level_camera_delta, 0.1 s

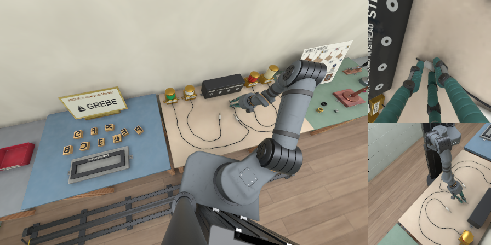R 375 773 562, -19 85 49, 96 27 -9, 26. Base. Camera 795, 0 89 46, 100 0 0

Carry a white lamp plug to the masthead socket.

R500502501500500500474 B500500500
